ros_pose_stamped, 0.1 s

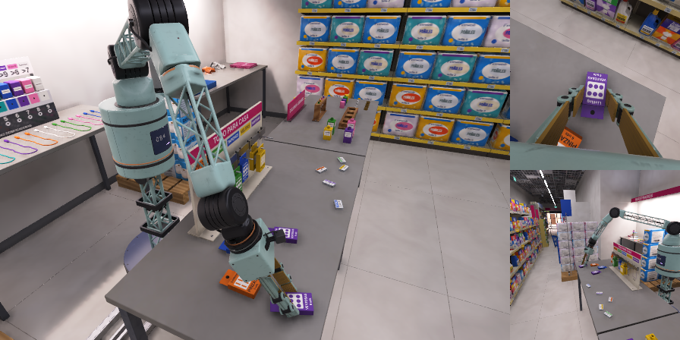R 939 -483 883, 44 17 -88, 36 -93 0, 54. Base. Camera 1068 -979 1574, -36 79 -50, 91 41 -1
pose: {position: {x: 0.9386, y: -0.4835, z: 0.8833}, orientation: {x: -0.953, y: -0.179, z: -0.238, w: 0.046}}
gripper: {position: 0.0545}
base: {forward: 0.0000, left: 0.0000, turn_left: 0.000}

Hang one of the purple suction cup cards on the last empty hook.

pose: {position: {x: 0.9312, y: -0.4652, z: 0.9032}, orientation: {x: -0.954, y: -0.179, z: -0.238, w: 0.046}}
gripper: {position: 0.0527}
base: {forward: 0.0000, left: -0.0002, turn_left: 0.000}
